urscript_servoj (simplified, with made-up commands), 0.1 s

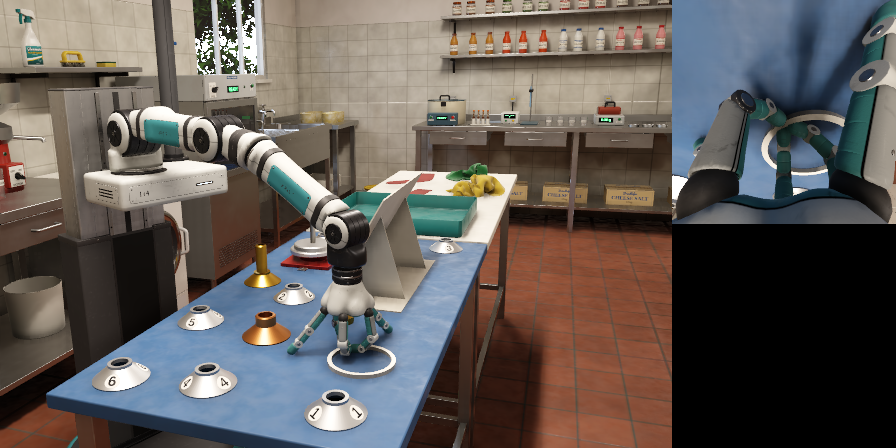R joints -1 83 34 0 62 24, 794 12 -1, 0 0 -100, 92 -39 0, 6, tips 0 -10 132, 110 -36 131, 7 9 132, -7 9 132, -108 -35 133. Torso joints 738. Base. Camera 1561 -839 543, -66 71 -24, 73 68 -2
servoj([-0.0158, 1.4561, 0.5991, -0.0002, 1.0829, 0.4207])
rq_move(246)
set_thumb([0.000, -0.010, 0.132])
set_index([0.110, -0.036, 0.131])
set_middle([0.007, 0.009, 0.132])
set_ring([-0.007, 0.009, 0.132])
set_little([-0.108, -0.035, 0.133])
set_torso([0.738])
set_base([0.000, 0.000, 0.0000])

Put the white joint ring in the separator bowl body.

servoj([-0.0148, 1.3940, 0.6814, 0.0046, 1.0516, 0.4173])
rq_move(255)
set_thumb([0.000, 0.001, 0.122])
set_index([0.104, -0.034, 0.137])
set_middle([0.000, 0.000, 0.124])
set_ring([0.000, 0.000, 0.123])
set_little([-0.102, -0.033, 0.138])
set_base([0.000, 0.000, -0.0001])
